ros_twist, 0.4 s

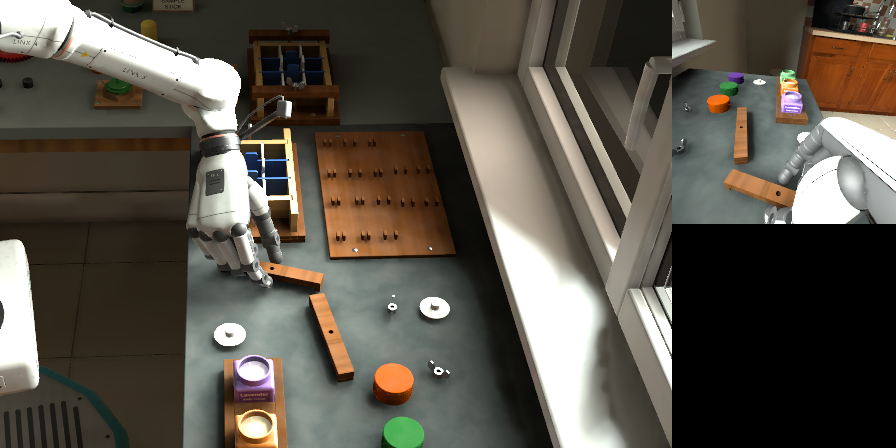R 562 -80 17, 40 -22 -89, -50 -87 0, 18, tips 21 39 177, 22 95 178, 9 62 105, -14 57 94, -30 56 84. Base. Camera 273 -1226 1131, 25 72 -65, 96 -28 5

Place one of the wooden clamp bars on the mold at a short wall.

twist: {linear: {x: 0.000, y: 0.000, z: 0.000}, angular: {x: 0.00, y: 0.00, z: 0.00}}
gripper: {position: 0.007}
thumb: {thumb_x: 0.001, thumb_y: 0.024, thumb_z: 0.000}
index: {index_x: 0.003, index_y: -0.020, index_z: 0.003}
middle: {middle_x: 0.000, middle_y: 0.000, middle_z: 0.000}
ring: {ring_x: 0.000, ring_y: 0.000, ring_z: 0.000}
little: {little_x: 0.000, little_y: 0.000, little_z: 0.000}
cmd_vel: {linear: {x: 0.000, y: 0.000}, angular: {z: 0.000}}
